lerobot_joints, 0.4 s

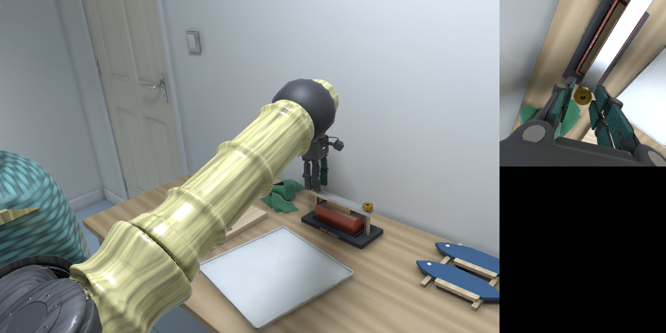R joints 108 -1 45 52 -45 -70 -61, 955 71 131, 0 -1 -100, -99 -14 0, 36. Torso joints 560. Base. Camera -14 -638 730, 64 66 -41, 69 -72 -9
{"j1.pos": 107.9, "j2.pos": -1.3, "j3.pos": 44.7, "j4.pos": 51.6, "j5.pos": -45.4, "j6.pos": -70.3, "j7.pos": -61.0, "grip.pos": 32, "t1.pos": 560.1, "forward.pos": 0.0, "left.pos": 0.0, "turn_left.pos": 0.0}

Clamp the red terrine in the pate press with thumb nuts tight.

{"j1.pos": 107.3, "j2.pos": -0.6, "j3.pos": 46.8, "j4.pos": 51.8, "j5.pos": -47.8, "j6.pos": -70.9, "j7.pos": -76.0, "grip.pos": 32, "t1.pos": 559.8, "forward.pos": 0.2, "left.pos": 0.0, "turn_left.pos": 0.0}
